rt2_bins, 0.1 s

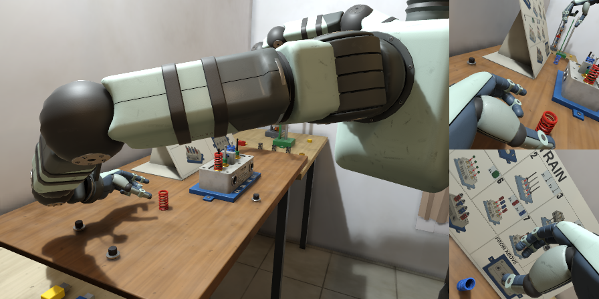R 662 -151 191, 0 0 -100, 86 52 0, 34, tips 12 16 104, 20 63 105, 5 63 105, -8 34 55. L 493 261 57, -37 -84 -41, -91 41 -1, 49, tips 12 -1 106, 15 -80 106, 4 -45 89, -8 -34 55. Base. Camera -137 584 350, 72 -64 -27, -66 -75 3

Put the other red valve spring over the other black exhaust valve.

0 128 128 128 128 128 128 147 128 128 128 128 128 128 128 128 128 128 128 128 128 128 128 128 128 128 0 128 128 128 128 128 128 128 125 128 128 128 128 128 128 128
